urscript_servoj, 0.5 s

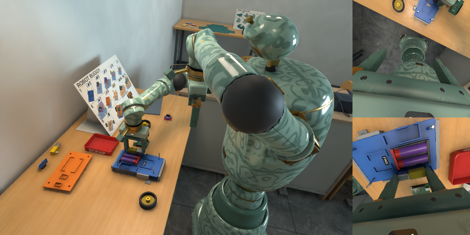R joints 84 4 -84 66 -142 110 127, 537 -3 69, -1 -4 -100, 98 -20 -1, 64. L joints 142 33 -98 121 162 -104 117, 333 103 350, 0 0 -100, 0 -100 0, 110. Torso joints 294. Base. Camera 413 679 728, -4 -82 -57, -100 -1 9
servoj([1.4638, 0.0696, -1.4705, 1.1568, -2.4764, 1.9265, 2.2243]) # right
rq_move(107) # right
servoj([2.4796, 0.5765, -1.7088, 2.1174, 2.8219, -1.8150, 2.0417]) # left
rq_move(0) # left
set_torso([0.294])
set_base([0.000, 0.000, 0.0000])

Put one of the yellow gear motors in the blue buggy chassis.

servoj([1.4268, 0.1073, -1.4456, 1.2040, -2.4852, 1.8774, 2.2520]) # right
rq_move(131) # right
servoj([2.4792, 0.5750, -1.7095, 2.1155, 2.8218, -1.8156, 2.0413]) # left
set_base([0.000, 0.000, -0.0002])
